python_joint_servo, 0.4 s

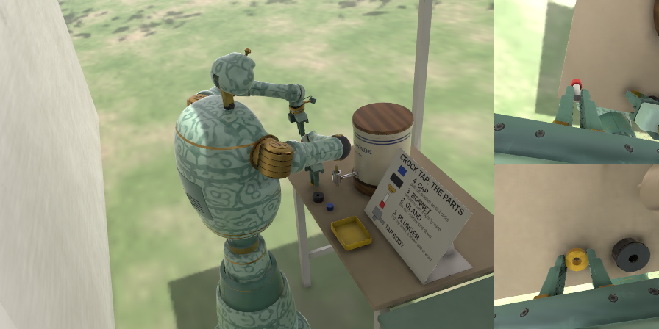R joints 75 -1 -110 70 -124 78 -107, 419 41 33, -1 0 -100, -30 -95 1, 32. L joints 80 42 -88 95 105 -95 64, 503 212 173, 9 -3 -100, -31 -95 0, 11. Torso joints 417. Base. Camera -660 -1300 1341, 41 72 -56, 82 -56 -13
right.servo_j([1.312, -0.024, -1.923, 1.223, -2.158, 1.362, -1.871])
right.gripper.move(0.032)
left.servo_j([1.400, 0.733, -1.531, 1.649, 1.833, -1.663, 1.118])
left.gripper.move(0.011)
torso.move(0.417)
base.move(0.000, 0.000, 0.000)

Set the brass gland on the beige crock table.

right.servo_j([1.280, -0.033, -1.933, 1.184, -2.167, 1.332, -1.876])
right.gripper.move(0.020)
left.servo_j([1.400, 0.734, -1.530, 1.649, 1.833, -1.662, 1.116])
left.gripper.move(0.000)
